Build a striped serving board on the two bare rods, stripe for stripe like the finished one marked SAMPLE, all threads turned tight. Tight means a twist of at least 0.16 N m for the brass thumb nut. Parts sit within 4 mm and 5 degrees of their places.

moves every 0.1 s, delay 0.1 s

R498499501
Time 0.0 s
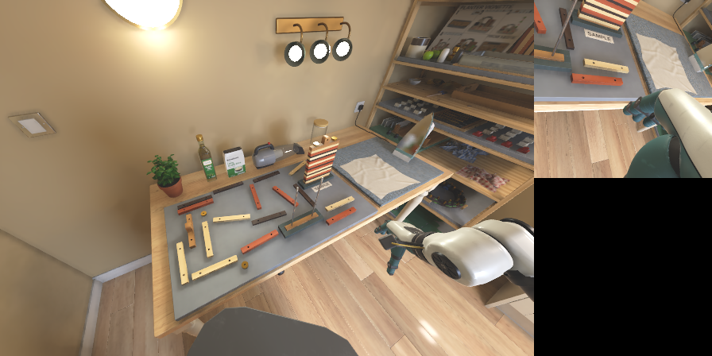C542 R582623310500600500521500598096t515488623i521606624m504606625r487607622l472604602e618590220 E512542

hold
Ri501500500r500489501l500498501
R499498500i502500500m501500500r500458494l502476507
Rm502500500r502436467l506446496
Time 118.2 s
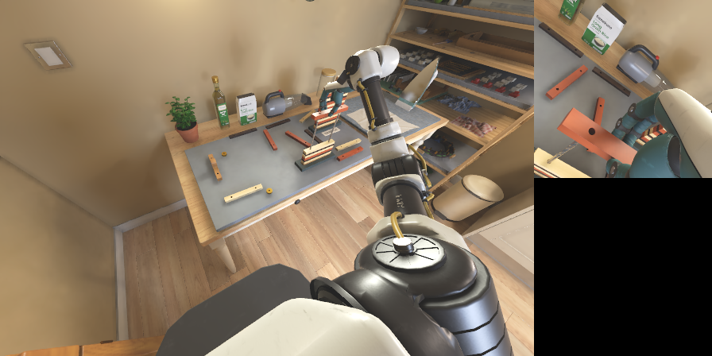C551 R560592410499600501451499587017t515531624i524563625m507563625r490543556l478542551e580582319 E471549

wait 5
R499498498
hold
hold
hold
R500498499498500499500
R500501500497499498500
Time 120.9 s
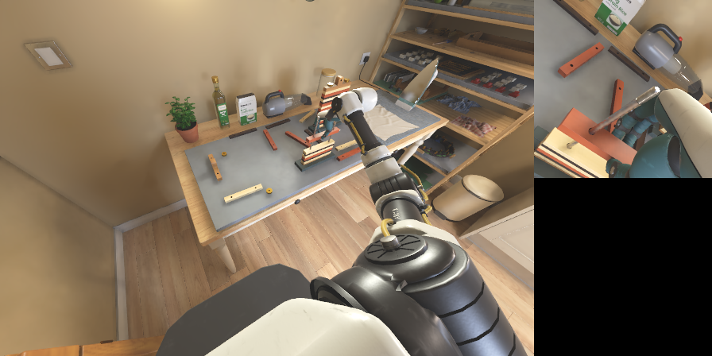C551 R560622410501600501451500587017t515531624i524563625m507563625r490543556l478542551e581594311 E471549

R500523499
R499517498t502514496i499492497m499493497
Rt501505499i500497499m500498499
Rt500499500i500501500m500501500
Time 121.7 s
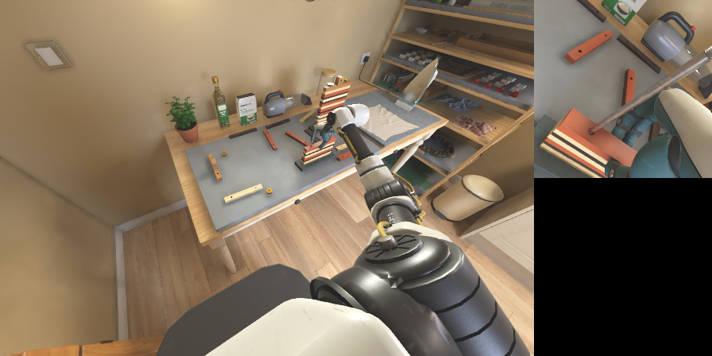C551 R560632410501600501451500587025t515527624i524567625m507567625r490543556l478542551e579597310 E471549

Rm500502500r500498507l501498506
Rr500500504
Rr500500503l500500503
Rr500500502l500500502
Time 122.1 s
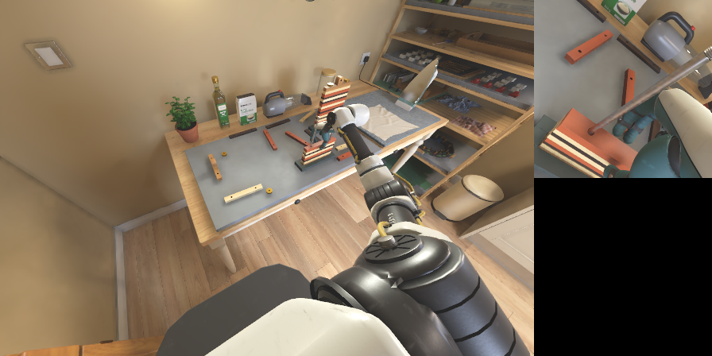C551 R560632410501600501451500587032t515524624i524570625m507570625r490541563l479540557e579597310 E471549

Rr500500502l500500502
hold
Rr500499502
R499491498t500498500i500501500m500502500
R499479498
R500460499
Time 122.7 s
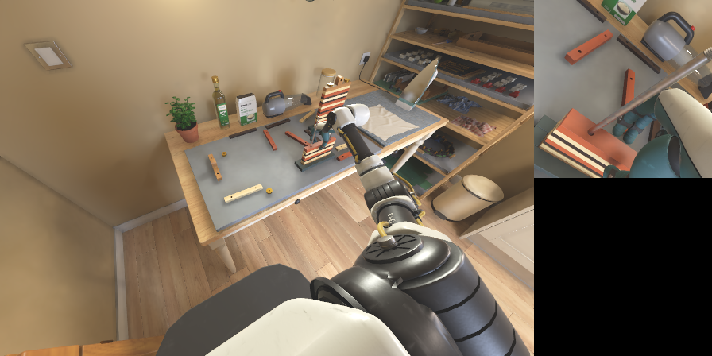C551 R560631410501600501451500587033t515523624i524571625m507571625r490540566l478540559e580596311 E471549

R500442499
R500429498
R499425498
R500428498
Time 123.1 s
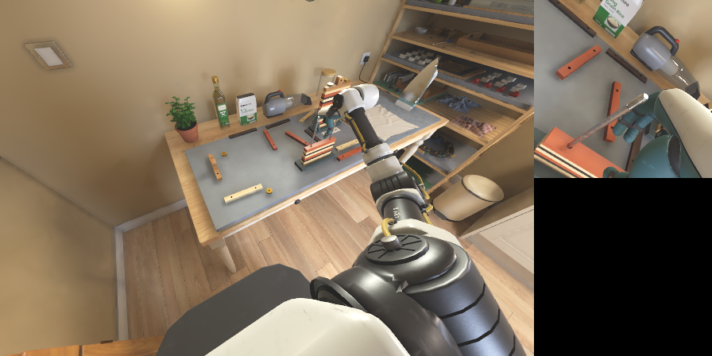C551 R560609410501600501451500587035t515522624i524571625m507572625r490540566l478540559e581587315 E471549

R500436498
R497450499
R490467502
R477484508500501500500
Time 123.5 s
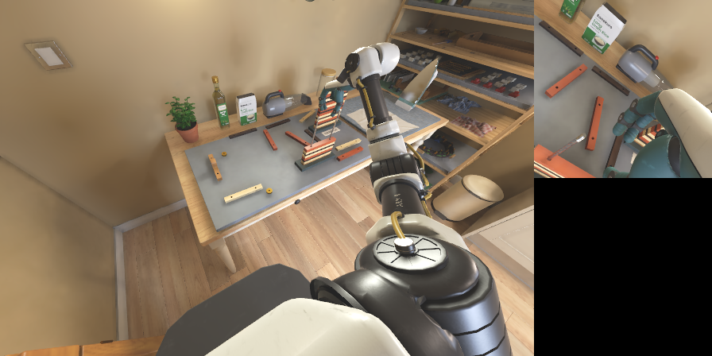C551 R559587410501600501451500587035t515522624i524571625m507572625r490540566l478540559e575581323 E471549

R460497515500503500500
R446510519500505500500
R438523519500507500500
R441538513500509500500
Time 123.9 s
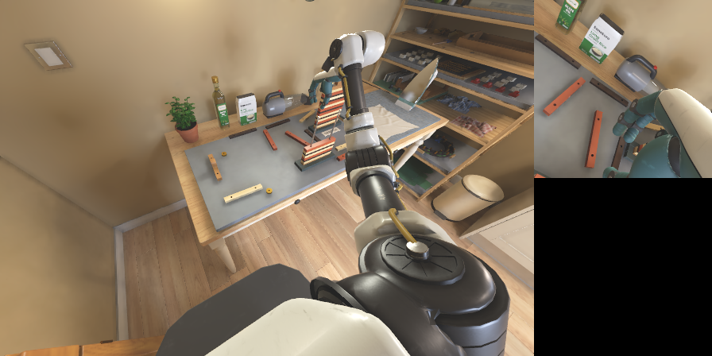C551 R544587416500600500455500589035t515522624i524571625m507572625r490540566l478540559e554584329 E471549

R448549503500510500500
R456559496500510500500
R462562492500509500500
R464564492500509500500
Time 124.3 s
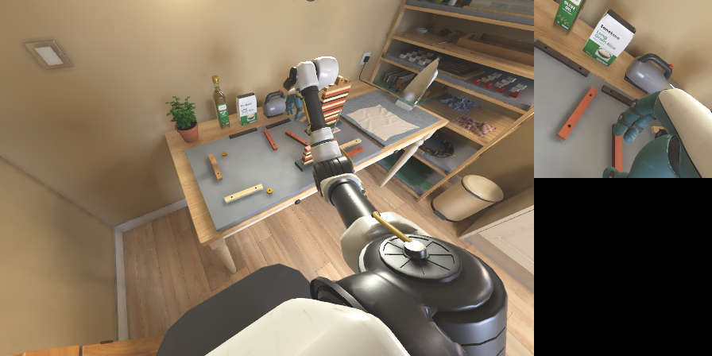C551 R525607418500600500466500594035t515522624i524571625m507572625r490540566l478540559e542597324 E471549

R465564493501509500500
R466565495501509500500
R468564497501509500500
R473555499500508500500
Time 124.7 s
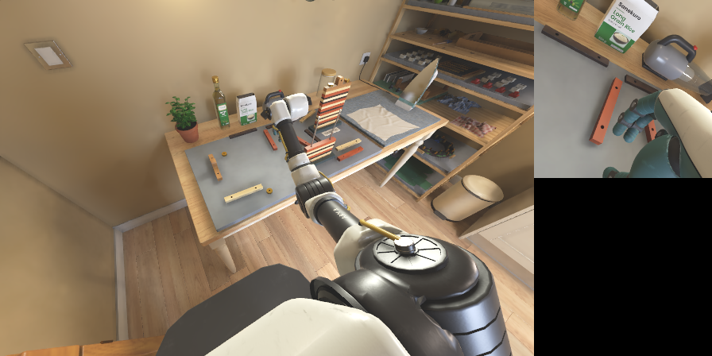C551 R512633416500600500478500598035t515522624i524571625m507572625r490540566l478540559e531607316 E471549

R480540500500506500500
R488523501501504500500
R494510500
hold
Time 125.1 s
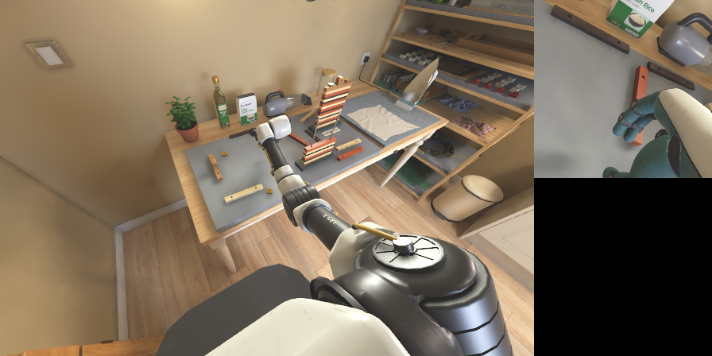C551 R505648416500600500485500599035t515522624i524571625m507572625r490540566l478540559e525608314 E471549

R500498498
hold
hold
hold
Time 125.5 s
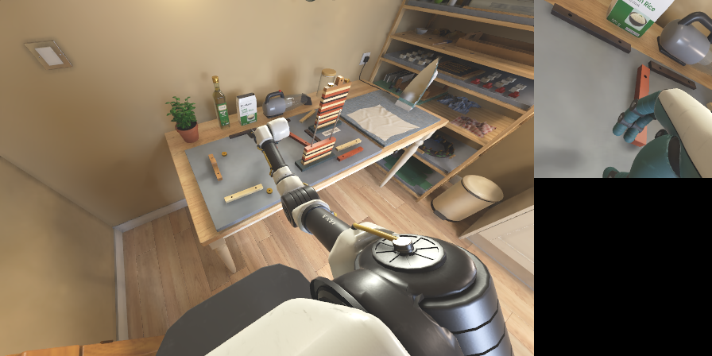C551 R505648416500600500485500599035t515522624i524571625m507572625r490540566l478540559e525608314 E471549

hold
R500498499
R501498500
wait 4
B503494505
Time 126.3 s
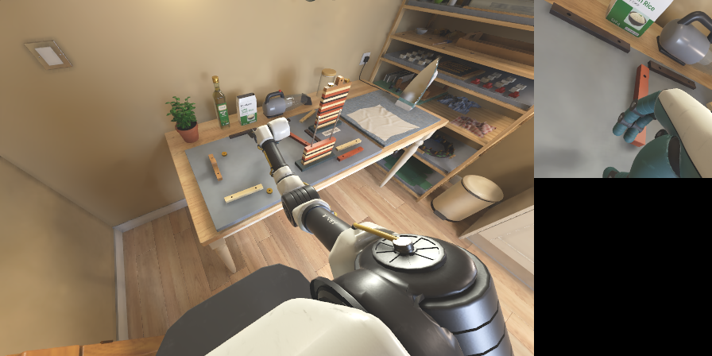C551 R505648417500600500485500599035t515522624i524571625m507572625r490540566l478540559e525608315 E471549

B509484515
B515472526
B521461535
B527452543
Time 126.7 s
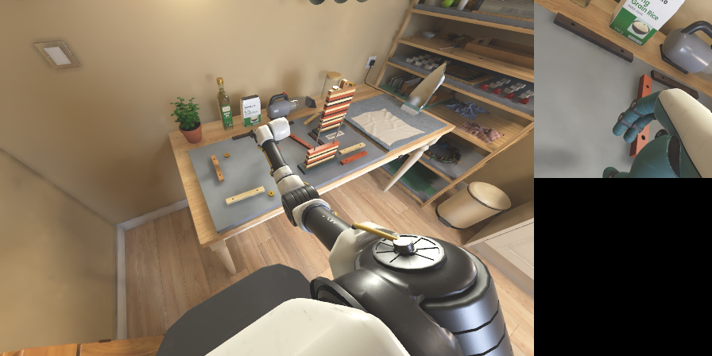C550 R506648418500600501485499599035t515522624i524571625m507572625r490540566l478540559e527608319 E471549

B531446549
B532444552
B532443552
B531446550
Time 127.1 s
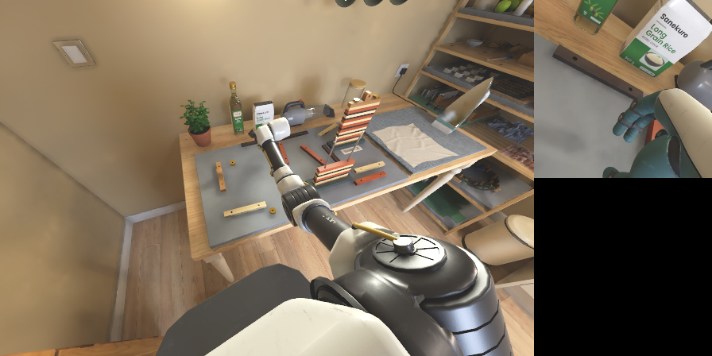C551 R505649417500600500485500599035t515522624i524571625m507572625r490540566l478540559e525608318 E471549

B529451546
B524458540
B519466531
B512477521
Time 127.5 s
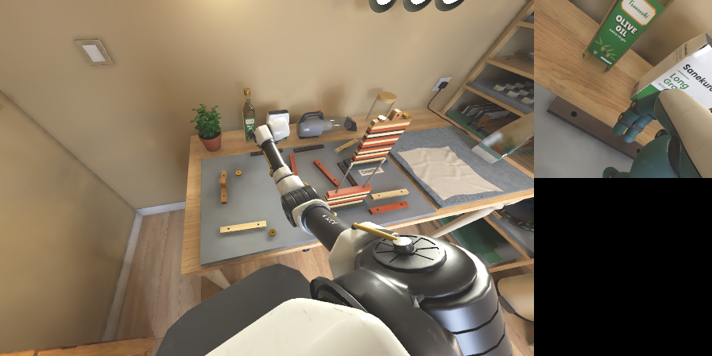C551 R504649416500600500485500599035t515522624i524571625m507572625r490540566l478540559e525608315 E471549

B506489510
hold
hold
hold
